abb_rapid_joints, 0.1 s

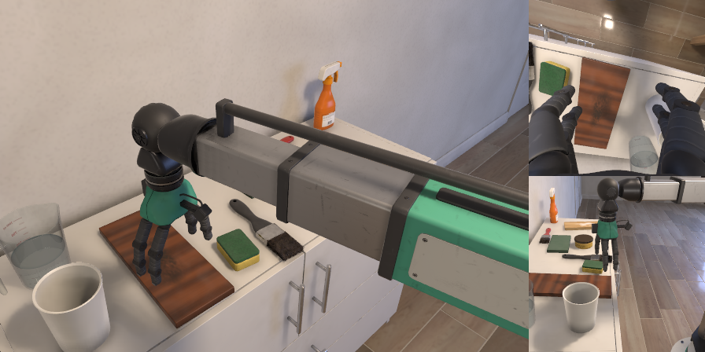R joints 32 114 114 1 -90 -90, 653 -370 164, 0 1 -100, 52 85 1, 116, tips 18 -68 147, 18 64 149, -18 64 149, -18 -64 149. Torso joints 880. Camera 471 187 708, 3 -83 -56, -100 -4 0
MoveAbsJ [31.8,113.9,113.9,0.5,-90.1,-90.2], vmax, fine, tool0;
g_MoveTo 116.3;
Set_thumb [18.4,-67.9,147.5];
Set_index [18.4,64.3,148.8];
Set_middle [-18.4,64.3,148.8];
Set_ring [-18.4,-64.3,148.8];
Set_torso [879.6];

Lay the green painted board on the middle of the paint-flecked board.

MoveAbsJ [35.9,123.8,123.8,-0.1,-89.8,-81.8], vmax, fine, tool0;
g_MoveTo 125.5;
Set_thumb [18.4,-71.4,146.3];
Set_index [18.4,70.8,146.7];
Set_middle [-18.4,70.8,146.7];
Set_ring [-18.4,-70.8,146.7];
